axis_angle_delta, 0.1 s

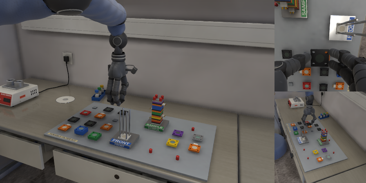R 675 -483 166, 0 0 -100, -92 -38 0, 40, tips 0 -33 177, 15 29 178, -15 30 178. Base. Camera 76 -1228 552, 65 68 -34, 73 -68 2

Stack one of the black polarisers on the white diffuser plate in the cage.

position: -2.0 -4.0 2.8; rotation: -0.43 0.56 0.71 0.7; gripper: 2.6; thumb: 0.0 0.6 -0.2; index: 0.0 -0.4 -0.1; middle: 0.0 -0.4 -0.1
base: 0.0 0.0 0.0
